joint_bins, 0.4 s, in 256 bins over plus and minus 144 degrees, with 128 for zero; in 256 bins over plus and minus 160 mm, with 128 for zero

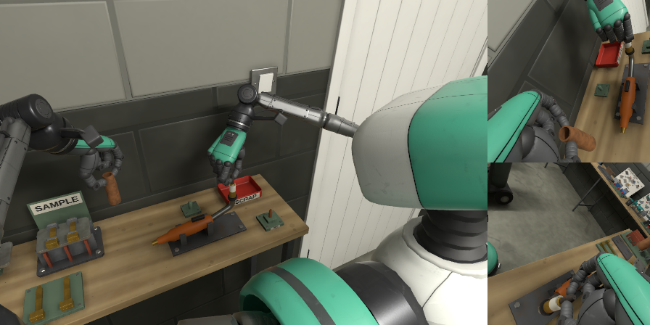R joints 98 7 -75 56 117 -89 -70, 518 73 152, 0 1 -100, -52 85 1, 1, tips 18 34 107, 19 56 108, 6 45 63, -10 43 56, -22 42 51. L joints -47 108 73 87 119 -74 -31, 528 351 242, 0 0 -100, -70 72 0, 8, tips 17 -31 108, 18 -63 109, 6 -45 63, -10 -43 56, -22 -42 51. Torso joints 226. Base. Camera -53 342 639, 73 -39 -56, -47 -88 1

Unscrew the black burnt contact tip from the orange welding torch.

133 141 120 152 113 151 178 22 128 124 128 128 132 128 128 128 128 128 128 128 128 128 128 128 128 128 128 128 128 128 0 128 128 128 128 128 128 128 128 128 128 128 128 128 128 128 129 128 128 128
